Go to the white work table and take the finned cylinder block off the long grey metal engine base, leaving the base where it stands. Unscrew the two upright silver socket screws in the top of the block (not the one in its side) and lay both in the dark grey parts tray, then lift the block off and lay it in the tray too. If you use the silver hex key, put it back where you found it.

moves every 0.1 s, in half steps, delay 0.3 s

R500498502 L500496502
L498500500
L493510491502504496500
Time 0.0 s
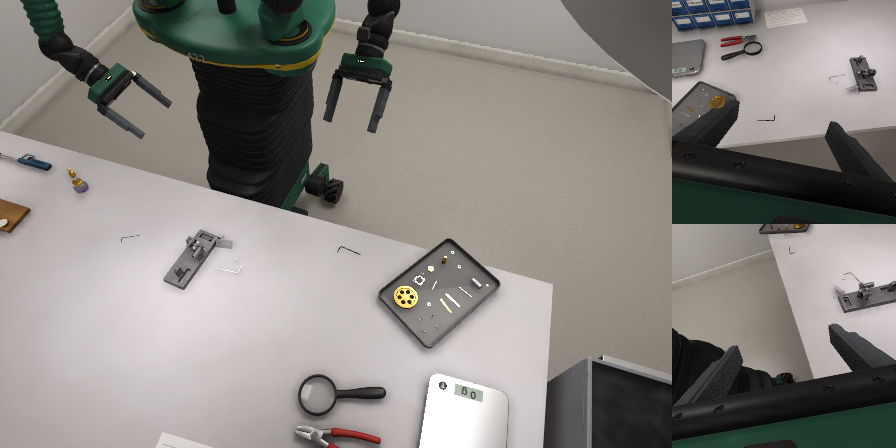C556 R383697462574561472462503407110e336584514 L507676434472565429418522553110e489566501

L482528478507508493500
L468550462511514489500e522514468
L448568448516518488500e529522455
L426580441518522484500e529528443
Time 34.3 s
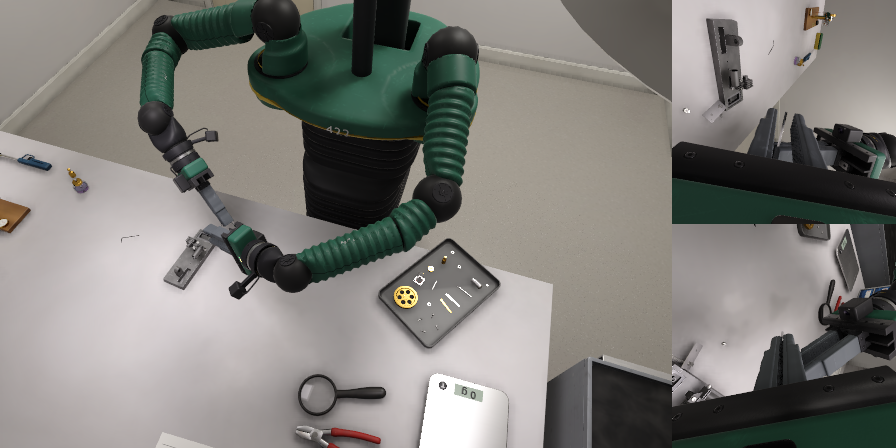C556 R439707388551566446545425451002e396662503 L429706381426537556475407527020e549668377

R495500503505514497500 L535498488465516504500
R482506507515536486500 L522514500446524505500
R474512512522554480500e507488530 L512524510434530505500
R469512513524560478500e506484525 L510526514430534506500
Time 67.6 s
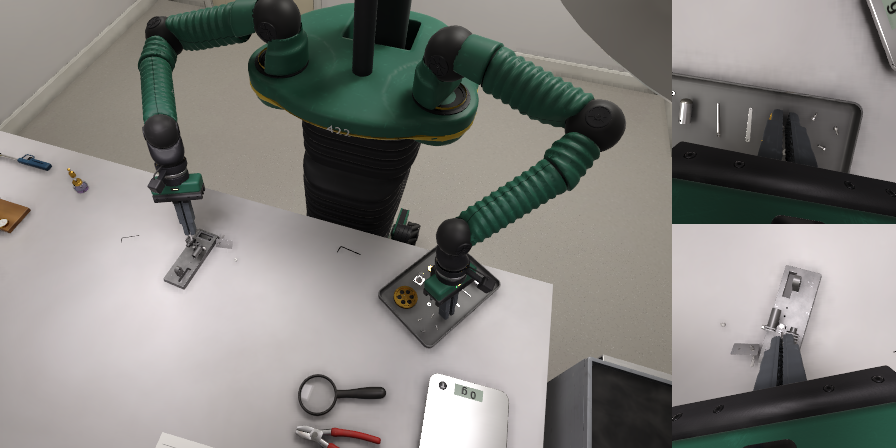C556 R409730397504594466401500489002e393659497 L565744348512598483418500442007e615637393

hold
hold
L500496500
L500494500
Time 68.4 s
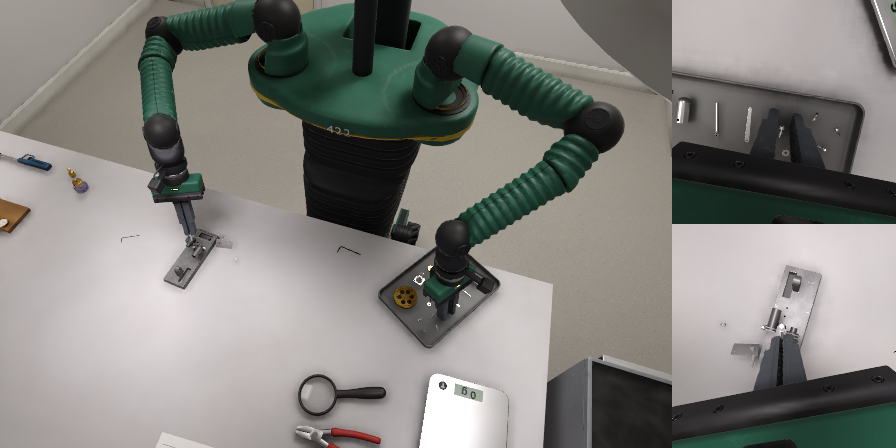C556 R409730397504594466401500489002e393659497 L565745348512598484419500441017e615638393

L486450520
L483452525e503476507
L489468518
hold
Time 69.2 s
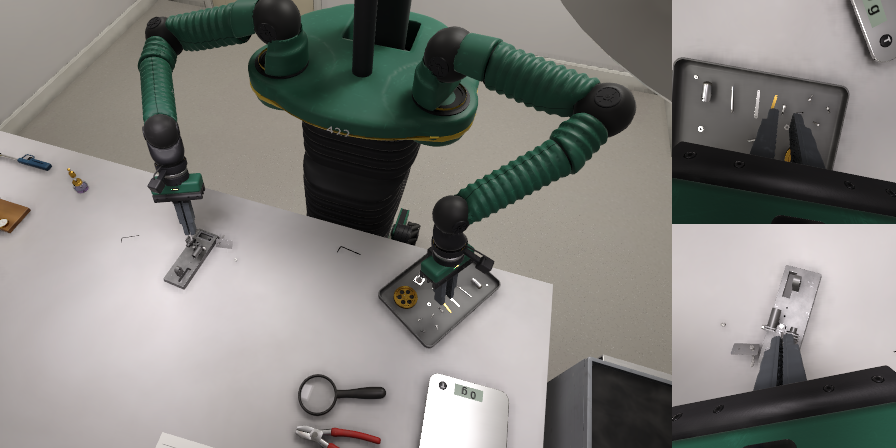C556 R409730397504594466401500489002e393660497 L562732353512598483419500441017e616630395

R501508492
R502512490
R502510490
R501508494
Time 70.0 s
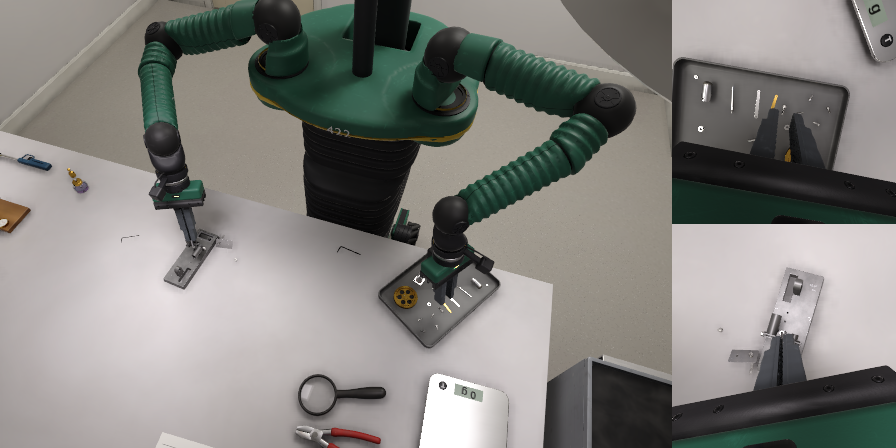C556 R409734394504594466401500489002e393661494 L562732353512598484419500441017e616630395

hold
R500500502
R499498504502500500500
R501498504506500501500
R500498502512500502500
R500498500516500501500
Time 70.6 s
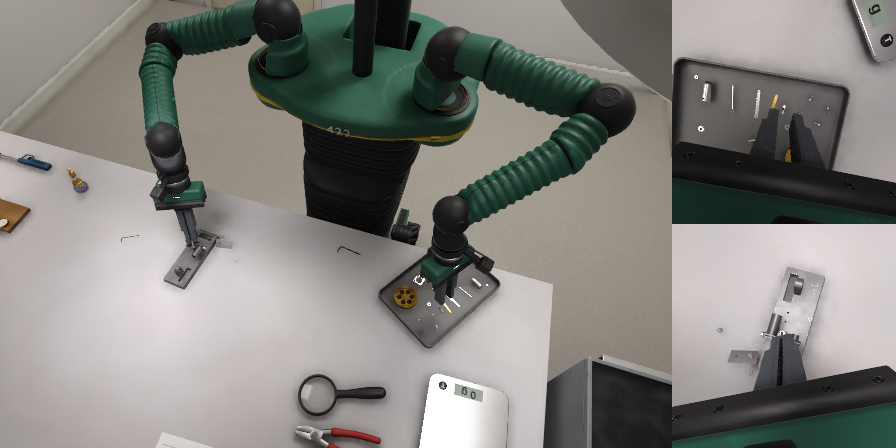C556 R409734394504594466401500489002e393662494 L562732353512598484419500441017e616630395

R500498500518502501500
R500498500520502504500
R500498500520500504500
R500498500518500501500
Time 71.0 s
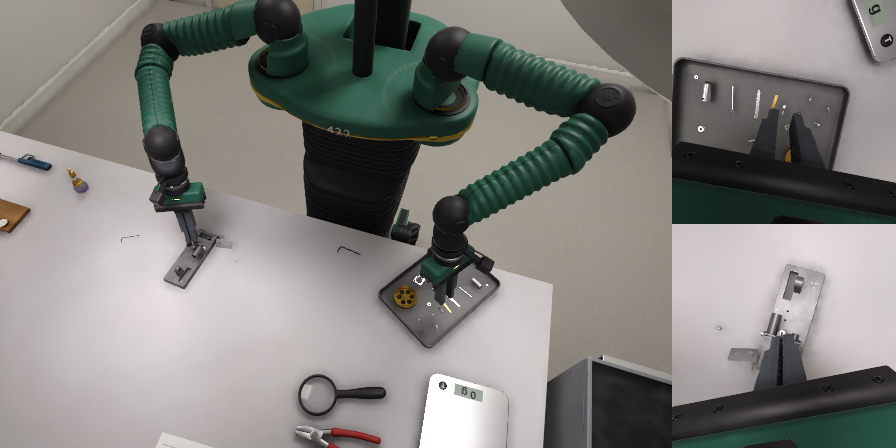C556 R409734394503597475401500489002e391658487 L562732353512598484419500441017e616630395

R500498500518500501500
R500500500516500503500
R500500498514500502500e503496460
R500500498512500502500
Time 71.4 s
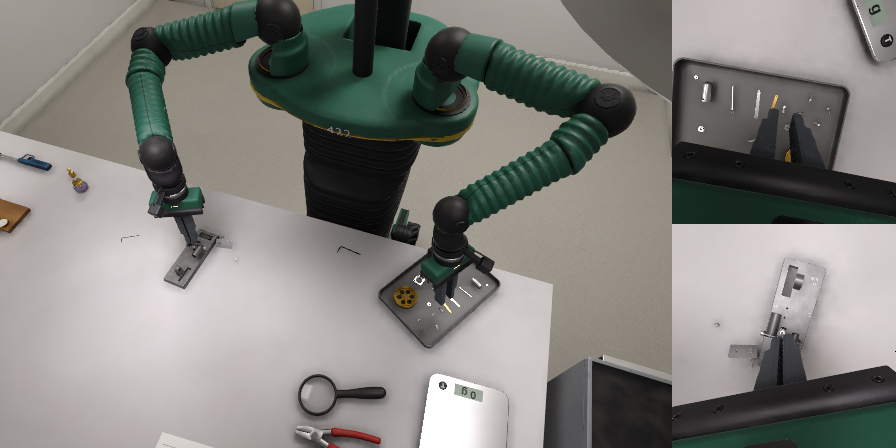C556 R409734394502599487401500490002e390656479 L562732353512598484419500441017e616630395

R502500498510500502500
hold
R500500500
hold
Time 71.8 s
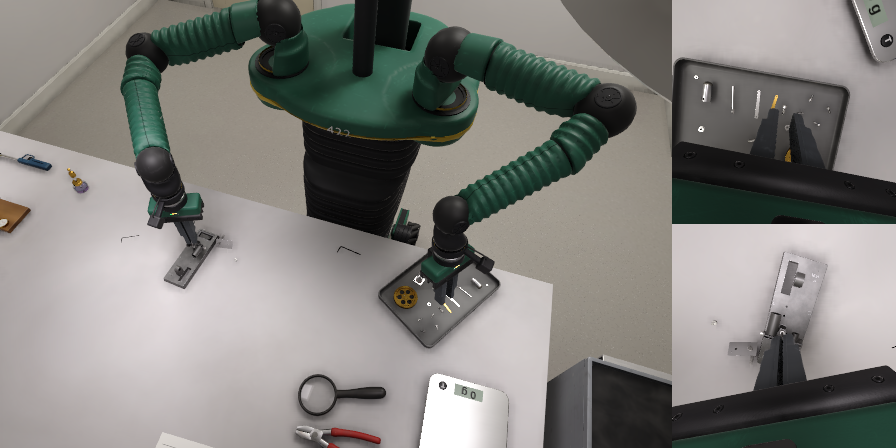C556 R409734393500600499401500489002e391653469 L562732353512598484419500441017e616630395

hold
R500500500500488500500 L457482504495526503500
R498500500500476500500 L413468509491552506500
R498500500500460500500 L392460513488564508500e477486480
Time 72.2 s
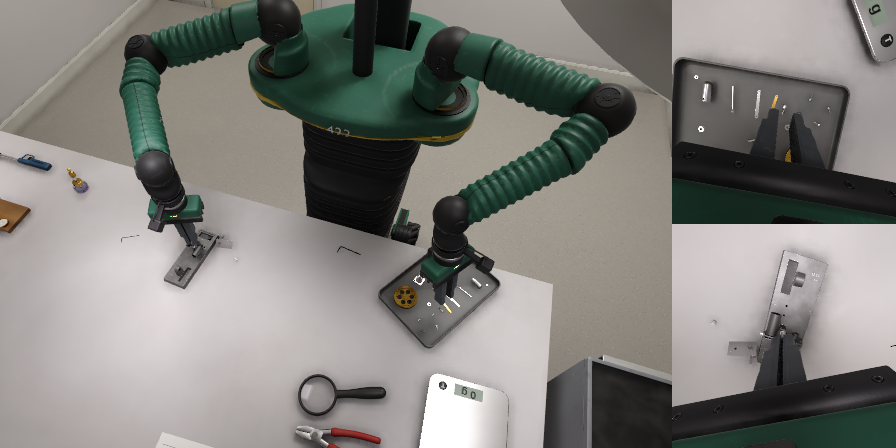C556 R409734393500600500401500489002e391653468 L562732353512598484419500441017e616630395

R496500499498448500500e500498500 L392462513488564510500e479490482
R496500499498436500500 L394466516490564510500e479492482
R494500499500428500500 L394470516490564508500e474494477
R494500497500424500500 L393474517490564508500
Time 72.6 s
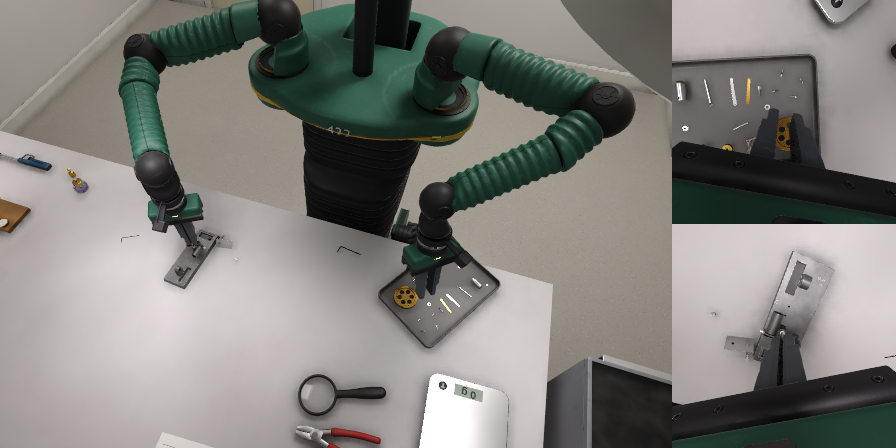C556 R409734393500600501405500469002e391652468 L545726355501597475404494474017e612626391

R496500497500424500500 L393480517490564510500
R496500497500434500500 L395484520490564510500
R498500500500448500500e501498496 L395488522490564510500
R498498502500470500500 L396492524488562510500
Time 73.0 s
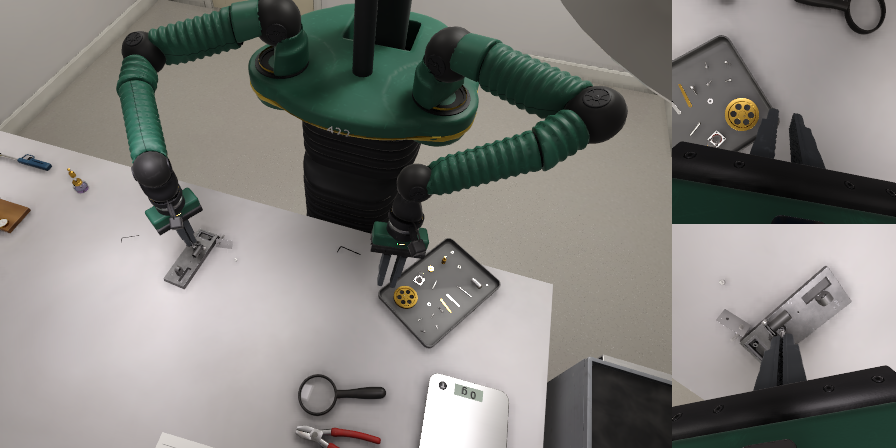C556 R408734393500600500428500430002e390651467 L525721358485595472402488515017e607625387

R499496504500490500520 L396496524488562510497e452516471
R499496504 L398496526490564510500e448516472
R500494502 L399494529490564510500
R500482502 L401494529490564510500
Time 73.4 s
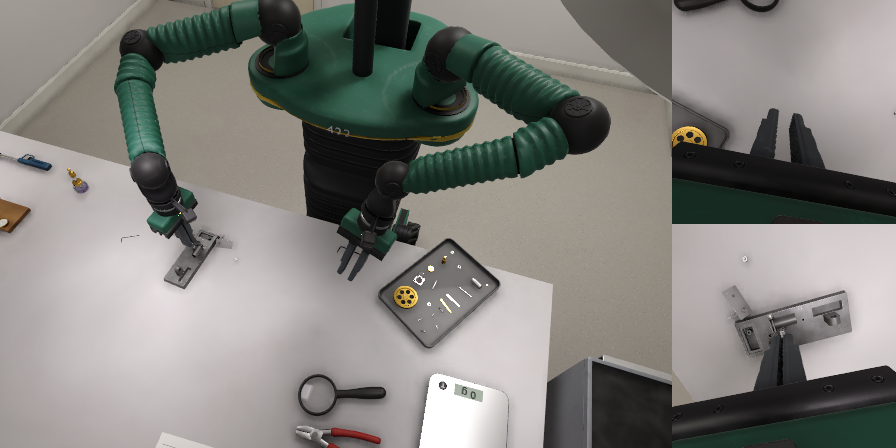C556 R407734392500600500459500409002e390649467 L503719362467591477420486558017e597626381

R501472508500500500478 L401496529490564510500
R497476538 L401496531490562510500e431518477
R495490564 L403496531490562510500e432534480
R495504552 L405496534490564510500
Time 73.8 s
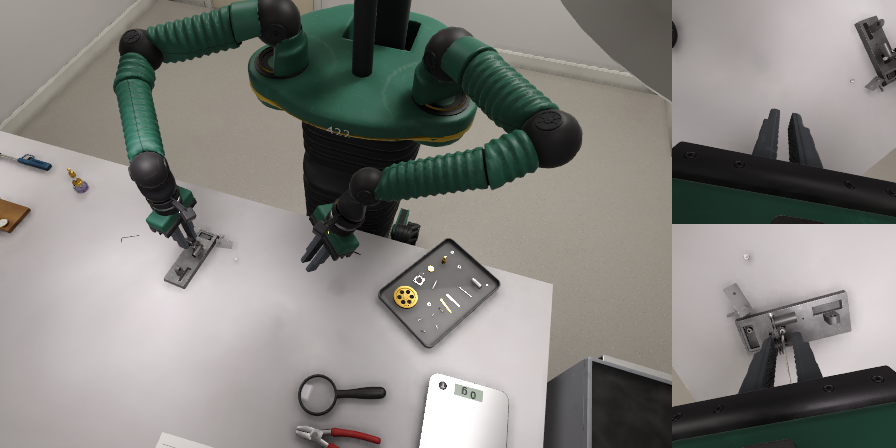C556 R407733392500600500459500409022e390648467 L481719368453588490456487589014e585627375

R494514521 L405496534490564510500
R496518501 L405498532490562510500
R491514492 L413498529490558510500
R475506471500504502500 L447496521493538507500
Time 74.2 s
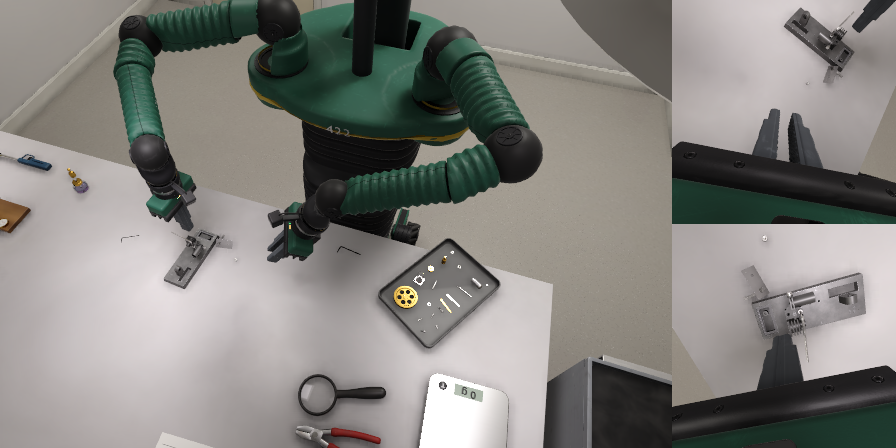C556 R406731401500600500459500409000e389646476 L460718375447584507502493600014e570633371

R461498446500508502500e506514454 L482496509
R477494427500512500500e512516433
R506496420500512500500e516510424
R541496430498512502500
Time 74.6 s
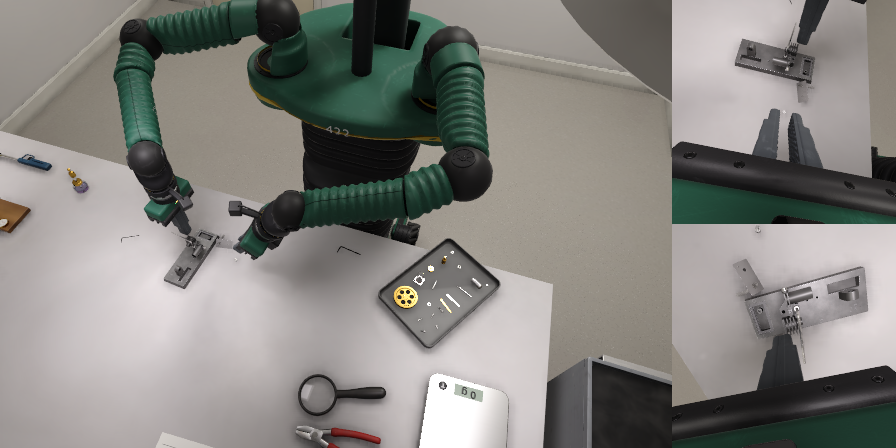C556 R401734397500600500457500410000e390649471 L443719381448582524541500591014e554643370

R568496451498512502500
R582494486498512502500 L504494503
R582496521498512502500
R564496552498512500500e493508527
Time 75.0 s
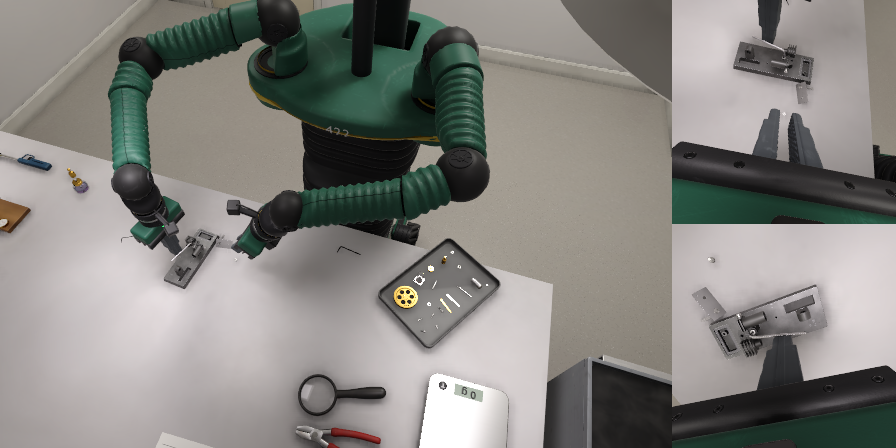C556 R402734384501600501450501413000e392650460 L443719381448582523541500591014e554643370

R538496574500512498500e487506552
R500496581500512498500e483500572
R468498576500512500500e487498575
R440498552502512500500e491496561
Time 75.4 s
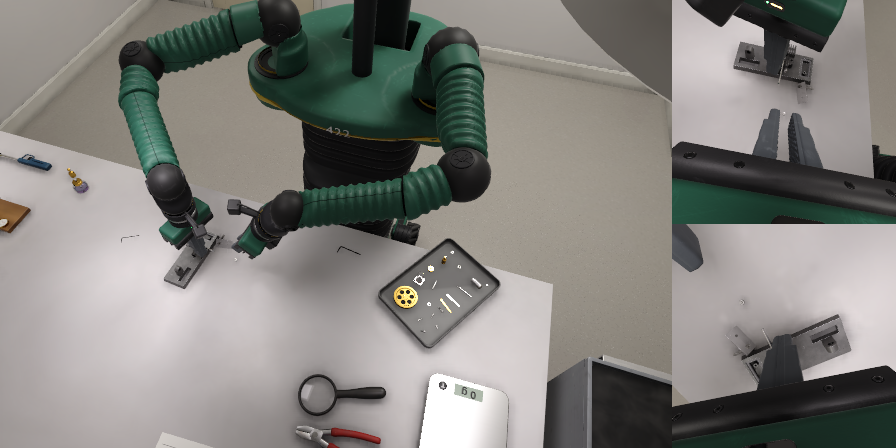C556 R418734386499600500443499418000e392650459 L443718381448582523541500591014e554643370

R424496525502512498500e496492536
R423496486502512498500e500500500
R435496454500512500500
R466498431500512502500
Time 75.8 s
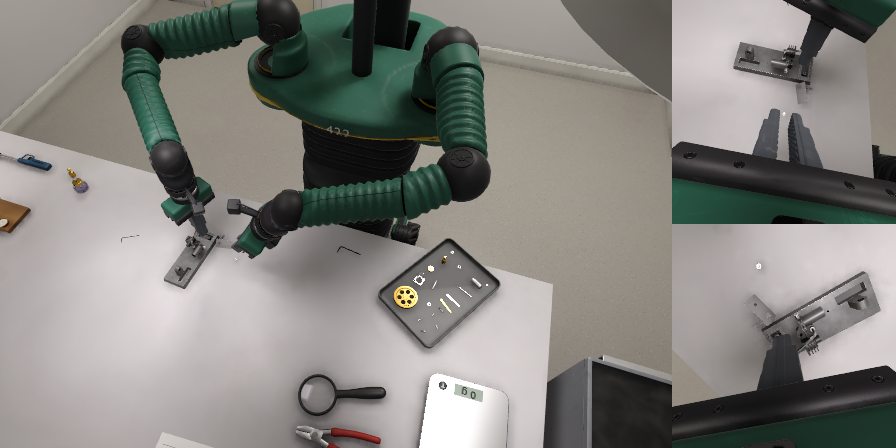C556 R410734401500600500435499424000e389649475 L443718381448582523541500591014e554643370

R496498420500512502500
R534496425500512502500
R561494442500512502500
R580494476500512502500e513510464
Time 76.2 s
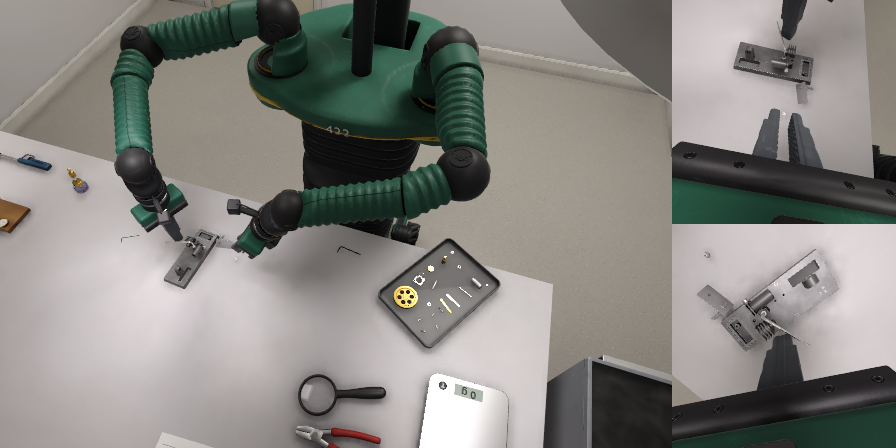C556 R399734391501600500429501430000e391650465 L443719381448582523541500591014e554643370

R584496509498512502500
R569496545498512502500
R547496569500512500500
R510496581500512498500
